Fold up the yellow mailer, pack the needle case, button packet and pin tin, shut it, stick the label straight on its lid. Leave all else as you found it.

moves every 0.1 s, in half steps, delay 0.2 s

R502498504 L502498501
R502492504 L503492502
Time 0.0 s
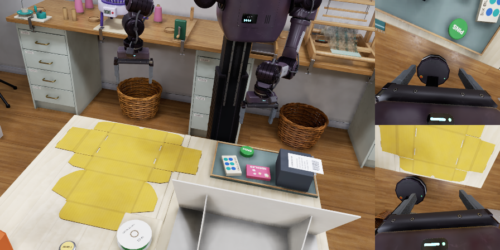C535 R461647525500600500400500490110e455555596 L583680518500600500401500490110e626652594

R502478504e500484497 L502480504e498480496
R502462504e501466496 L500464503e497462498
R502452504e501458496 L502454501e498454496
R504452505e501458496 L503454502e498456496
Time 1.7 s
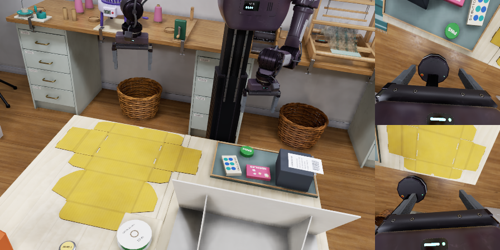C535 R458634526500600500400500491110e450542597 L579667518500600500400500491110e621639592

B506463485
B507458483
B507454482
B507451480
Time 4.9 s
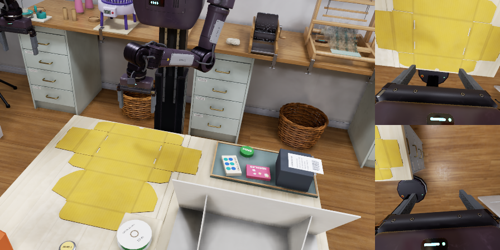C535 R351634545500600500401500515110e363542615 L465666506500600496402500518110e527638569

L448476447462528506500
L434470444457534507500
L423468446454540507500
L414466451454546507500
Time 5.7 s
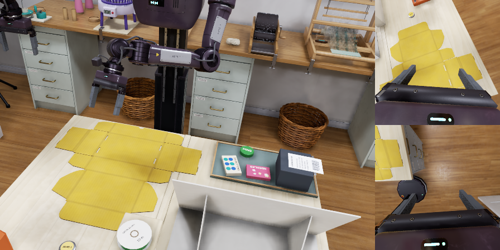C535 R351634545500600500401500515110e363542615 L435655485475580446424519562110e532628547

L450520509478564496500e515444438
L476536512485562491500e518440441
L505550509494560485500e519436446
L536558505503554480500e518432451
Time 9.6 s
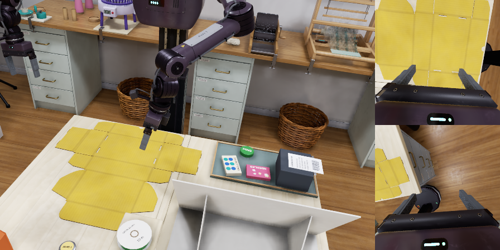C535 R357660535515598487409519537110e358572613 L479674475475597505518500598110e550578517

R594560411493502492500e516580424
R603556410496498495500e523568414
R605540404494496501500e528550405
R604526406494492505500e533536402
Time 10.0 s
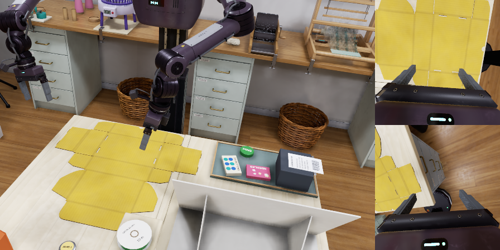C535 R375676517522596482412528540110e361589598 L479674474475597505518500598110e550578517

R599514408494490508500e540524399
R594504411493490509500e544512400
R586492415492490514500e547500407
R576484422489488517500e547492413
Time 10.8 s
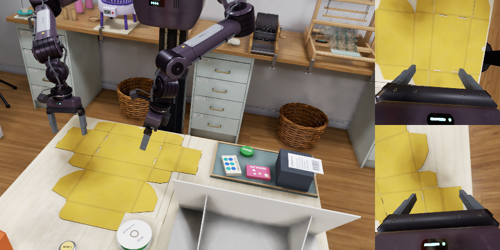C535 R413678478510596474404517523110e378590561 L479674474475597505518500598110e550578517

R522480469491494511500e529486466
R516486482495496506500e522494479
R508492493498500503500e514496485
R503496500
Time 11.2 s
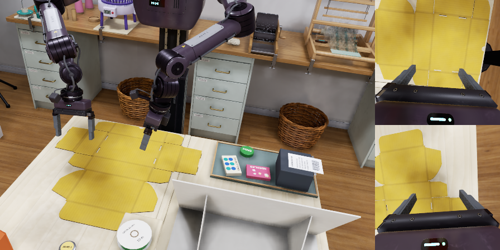C535 R419674469503595469402509518110e384587554 L479674474475597505518500598110e550578517

hold
hold
hold
hold
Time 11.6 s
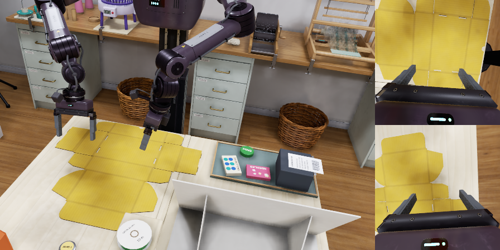C535 R420673468502595468402508518110e384587554 L479674474475597505518500598110e550578517

hold
R502496504
hold
R502496504
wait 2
R496524505500500500460 L483524502503500512460
R491550505500500500460 L462550501505500526460
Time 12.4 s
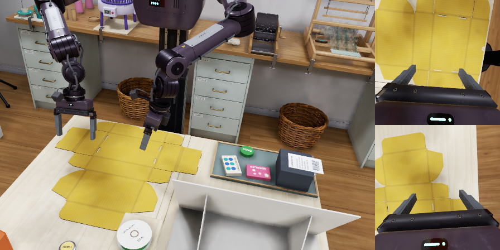C535 R420673469502595468402508519110e384587554 L479674474475597505518500598110e550578517

R489562504500500500460 L449568501506502535460
R489560501 L444572500506502538500
R488560506 L459570501504500528460
R488552506500500500460 L479560501502500517462
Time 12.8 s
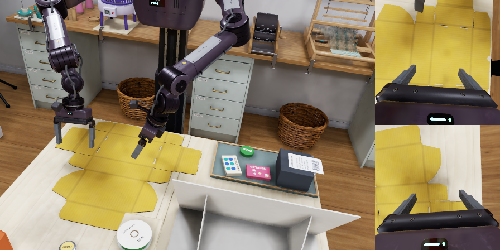C535 R417686469502595469402508518097e386592554 L469688474453588510519499598094e546591519

R495530504500500500473 L492540504
L499520504
L504514505
R502496504 L505514506
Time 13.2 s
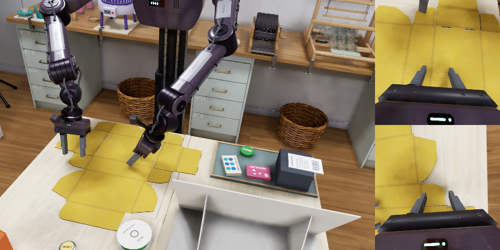C535 R415693469502595469402508518056e388596554 L465698474447584511520500598056e539598522

L505518509
L506524512
L506526512
L506528512
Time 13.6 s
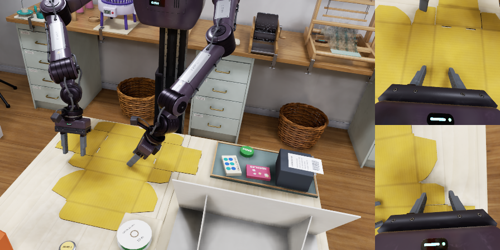C535 R416693470502595469402508518056e388595554 L465698474445583510519500598056e537599523

hold
hold
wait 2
R500500497
hold
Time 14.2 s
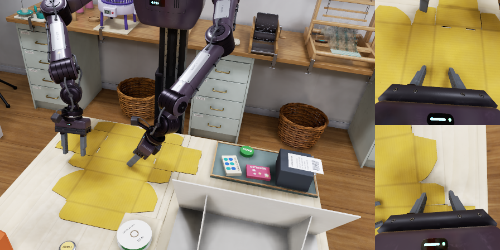C535 R416693470502595469402508518056e388596554 L465698474445583511519500598056e537599523

hold
hold
R504514498
R505528496
R507528498
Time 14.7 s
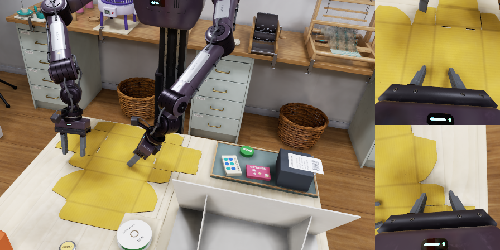C535 R415694469502595469402508519056e389596554 L465698474445583511519500598056e537599523

R507520498
R512510497
R515506497e515500491 L505528514
R518504496e511498493
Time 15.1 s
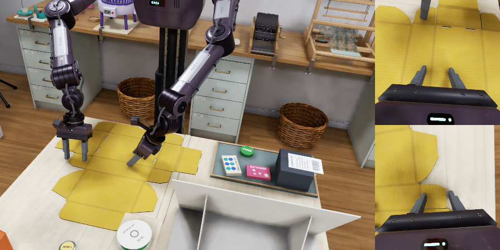C535 R417699469501595469402507519056e392599553 L465698474445583511519500598056e537599523

R518502496e508500496 L505528514
hold
hold
hold
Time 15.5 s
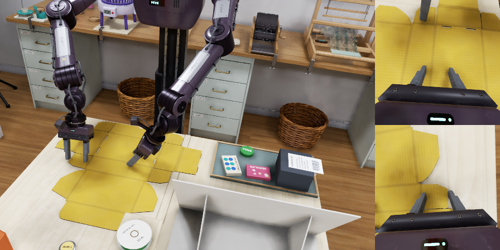C535 R418699469500595469402506519056e393598552 L465698474445583511519500598056e537599523

R510498497
R511492499
R511486499498500496500
R511482499
R514478498498498493500
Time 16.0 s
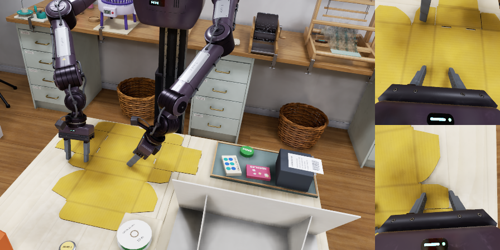C535 R418698469500595469402507519056e392597552 L465698474445583511519500598056e537599523

R515472497497498490500
R520468498497500490500
R524464496499500492500
R533466493499498492500
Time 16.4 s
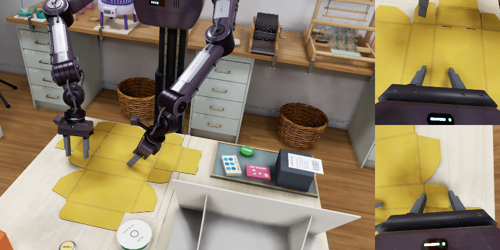C535 R419693468504595468402511519056e389596554 L465698474445583511519500598056e537599523

R543470493499498492500
R557476489497498490500
R568488487497498490500
R578504484497498488500e529508482
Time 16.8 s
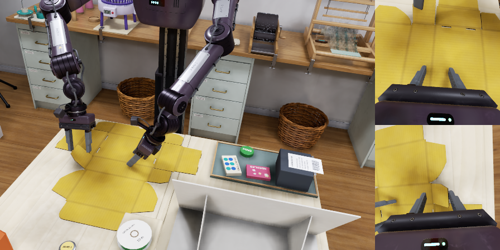C535 R423685467507594467403514519057e388594553 L465698474446583511519500598056e537599523

R579526486498498486500
R568542487498498486500
R550524488496500489500
R535526494498500493500
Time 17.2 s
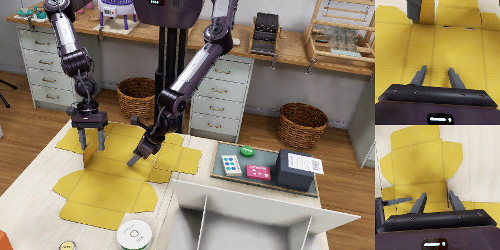C535 R438686465513593466404520518056e395596549 L465698474445583511519500598056e537599523

R528530496
R518532499
R511528499
R506520499
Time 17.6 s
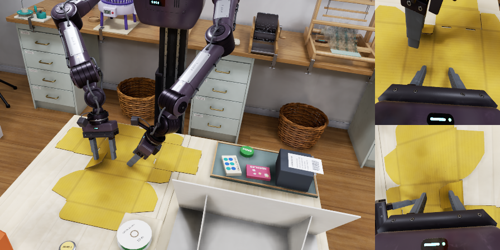C535 R445693463517592465405524518056e401600548 L465698474445583511519500598056e537599523

hold
R497496500
R494482501
R486468502
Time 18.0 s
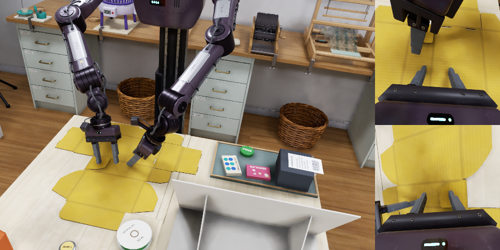C535 R446695463516592465405524518056e402601548 L465698474445583511519500598056e537599523

R476462504
R467470507500500503500e475478503
R465478513502496507500
R479488537505480514500
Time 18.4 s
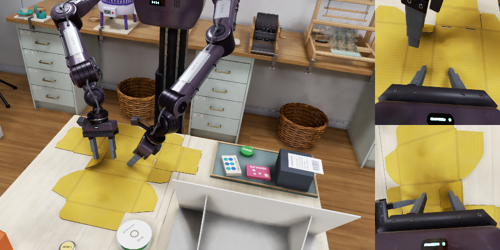C535 R442688464516592465405524518056e396597549 L465698474445583511519500598056e537599523

R496498568507460521500
R509502593510444526500
R516504606511432529500e483478502
R529504606509422527500e490476497
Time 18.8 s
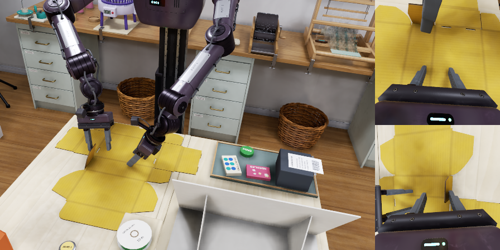C535 R439686478511596473401509492056e389593552 L465698474445583511519500598056e537599523

R542504603510416523500e502482491
R552504599510414520500e512484484
R558504595510414520500
R558506595510414520500
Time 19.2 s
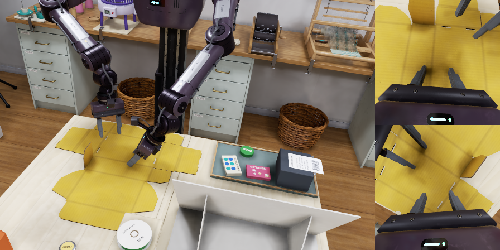C535 R446687498506598483419495441056e388589551 L465698474445583511519500598056e537599523

R553508589509418517500
R538526565506440512500
R522540537504466508500
R509530517503486502500
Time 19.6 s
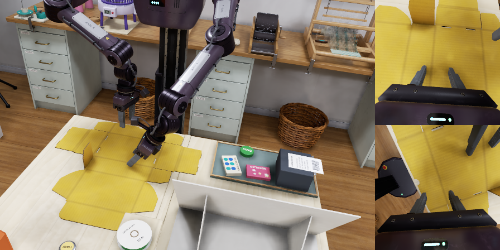C535 R458689518500600491471492405056e395589546 L465698474445583511519500598056e537599523

R502512507500496500500
R499502502500498500500
R500500500
hold
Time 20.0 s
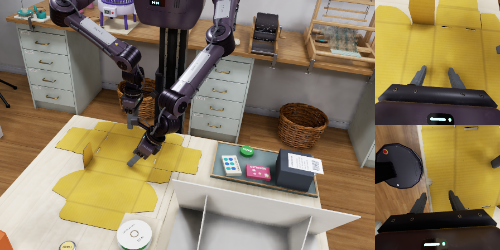C535 R460694522498600492482492402056e398591545 L465698474445583511519500598056e537599523

hold
R501514498
R501528496e512508497
R499528494
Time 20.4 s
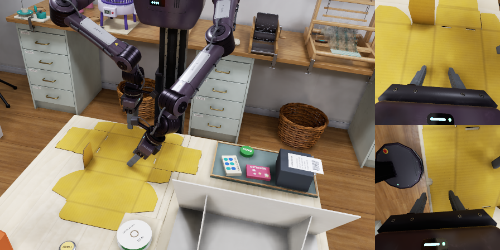C535 R460695522498600492482492402056e398591545 L465698474445583511519500598056e537599523

R498520493
R497512490
R497504485
R496502482
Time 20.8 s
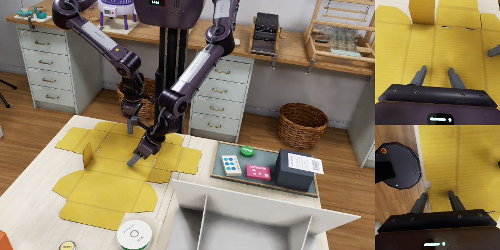C535 R460699521499600493482493402056e400593545 L465698474445583511519500598056e536599523

hold
R497498490
R497492490
R497486490
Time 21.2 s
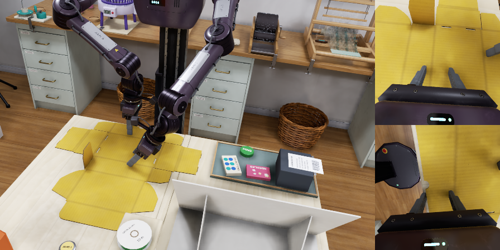C535 R460699520499600494482494402056e400593545 L465698474445583511519500598056e536599523

R499482489494502501500
R497476488492502501500
R497470485492500501500
R498470483493500502500
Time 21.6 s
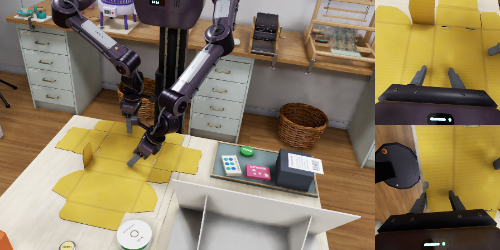C535 R459696519498600492482492402057e399591545 L465698474445583511519500598056e536599523

R497476485493500502500
R500494500
R504514518494500501500
R504530521
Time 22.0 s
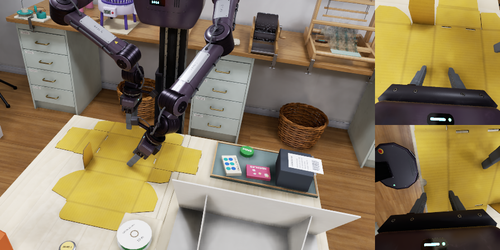C535 R459693519497599488482488402056e398589545 L465698474445583511519500598056e536599523

R501534508
R500524497
R497510488
R499494489e502490494
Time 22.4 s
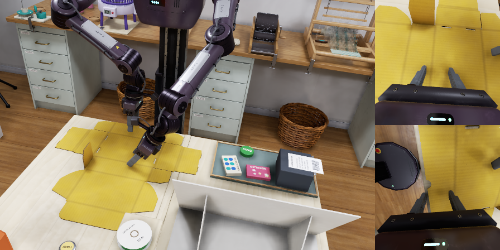C535 R460698520497599487482486403056e399593546 L465698474445583511519500598056e537599523

R499478492
R497462485
R496454476
R493452464
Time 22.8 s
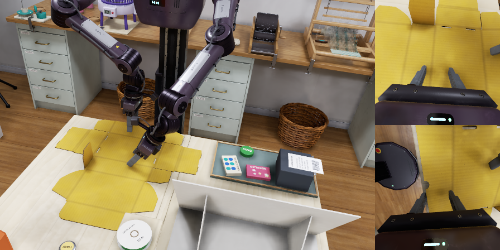C535 R459694519497599487482487402056e398590545 L465698474445583511519500598056e537599523

R490456451
R487468439
R485484428
R487500429
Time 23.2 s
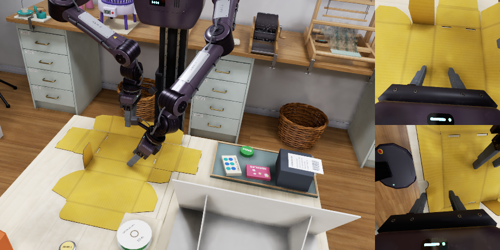C535 R458686512498599488482488402057e398585544 L465698474445583510519500598056e536599523

R486510433e523496487
R488518440
R489526446
R492536458
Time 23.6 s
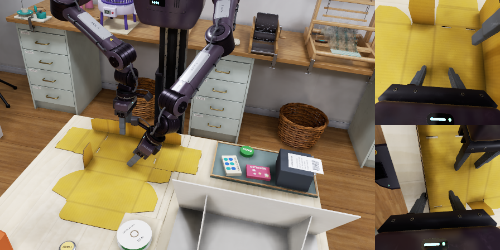C535 R455687498497599488482487402056e402585541 L465698474445583511519500598056e537599523

R493540469
R496538479
R495544481
R495548484
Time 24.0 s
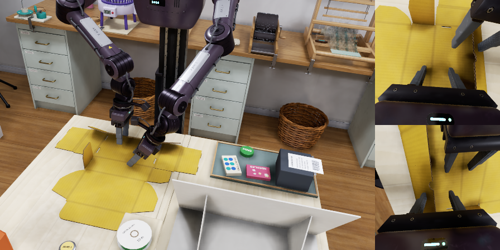C535 R454692492498599489482489402057e406587540 L465698474445583510519501598055e536599523

R495548486
R496546489
hold
hold
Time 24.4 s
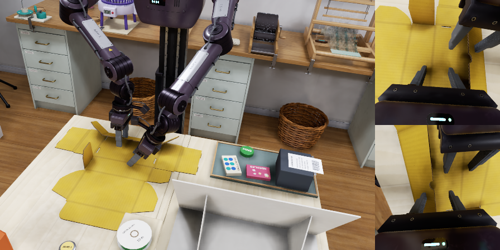C535 R454693491498600491482490402056e408588540 L465698474445583510519501598055e535599523

hold
hold
hold
hold
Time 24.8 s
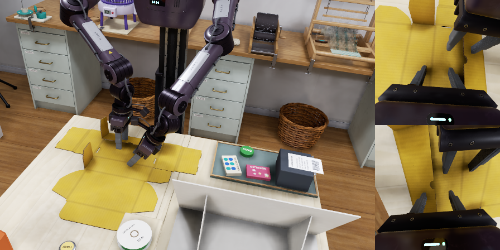C535 R454695490498599489482489402056e408589540 L465698474445583510519501598055e536599523

hold
hold
R498512499
R500498503
R501482511
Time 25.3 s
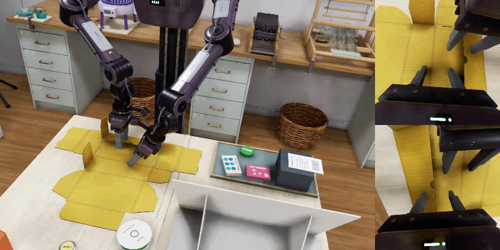C535 R454694490498599489482489402056e408589540 L465698474445583510519500598055e536599523

R504468524
R506466535
R504472544e474482508
R489484557507502498500e467486513
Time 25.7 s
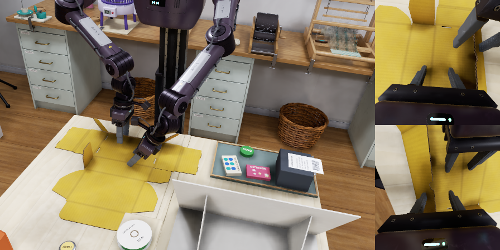C535 R455689495497599487482487403056e403586541 L465698474445583510519500598055e537599523

R467496565515500497500
R436508559
R413516547
R403522534
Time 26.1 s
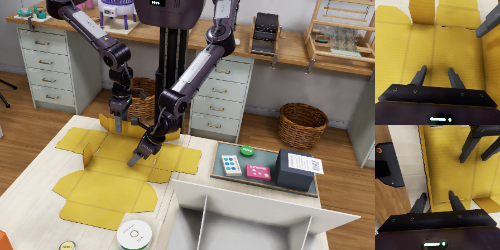C535 R448687508499600493482493402056e392584547 L465698474445583511519500598055e537599523

R407522519e448492544
R426520498
R450514474
R474510455
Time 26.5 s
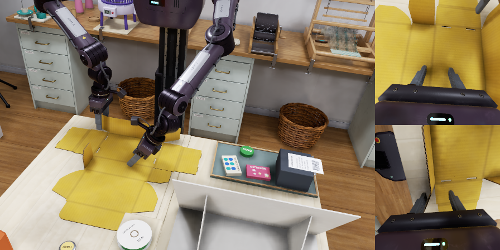C535 R428691512499600493482493402056e380583556 L465698474445583510519500598055e537599523

R500502442
R525500438
R545500442502502501500
R560504455508502499500
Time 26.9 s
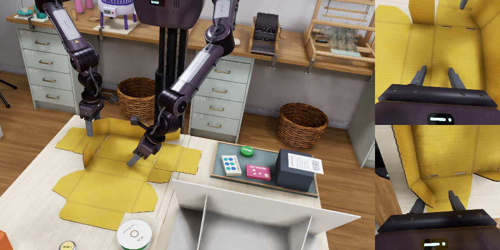C535 R426693501499600493482493402056e385584552 L465698474445583510519500598055e537599523

R568508471514500495500
R568510494518500496500
R559512513520500498500
R541510522518500496500
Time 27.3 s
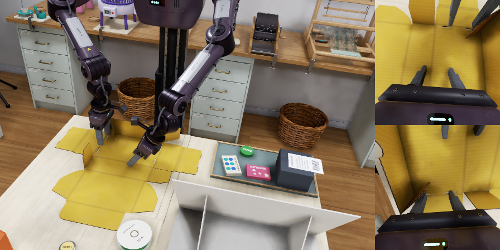C535 R440694494501600503482503402056e401587543 L465698474445583510519500598055e537599523

R522506524515500497500
R508504516
hold
hold
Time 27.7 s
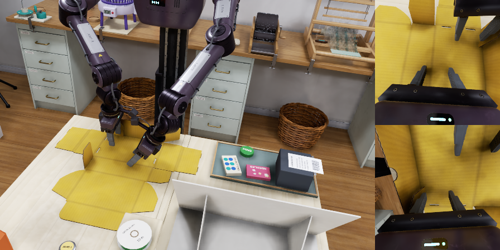C535 R446695499503599514482514403056e407590541 L465698474445583510519500598055e537599523

hold
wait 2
R497504500
Re505496496
hold
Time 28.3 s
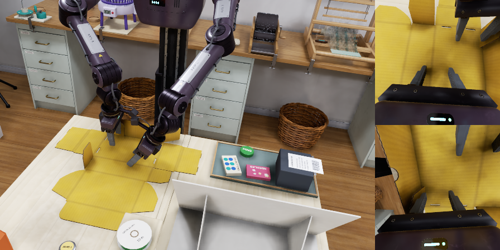C535 R446696499503599514482514403056e407590541 L465698474445583510519500598055e537599523

hold
hold
R510498480492500501540
R522496462484500501500
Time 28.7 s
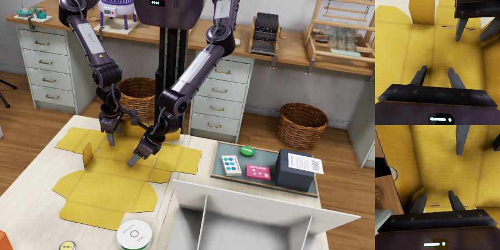C535 R446696498502599513482513403056e407589540 L465698474445583510519500598055e537599523

R538494448482500494500
R546496444481502485500
R533500465484502478500
R509506492491500475500
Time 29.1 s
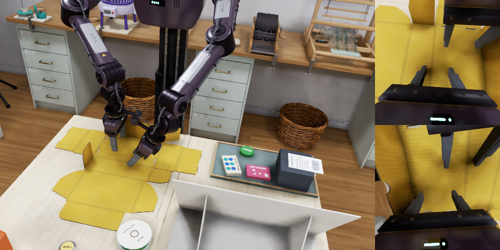C535 R454695488508600501482502402086e410590540 L465698474445583510519500598055e537599523

R484508518494500478500
R471510531495500481500
R477512523
R494514508501500496500
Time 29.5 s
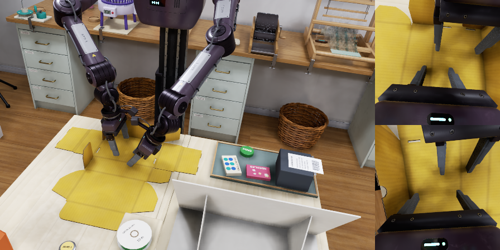C535 R452697490524597495482500402096e398592546 L465698474445583510519500598055e537599523

R502516501
R502518501 L506524512
R502522504 L505504509
R501528506 L507480511499500492500
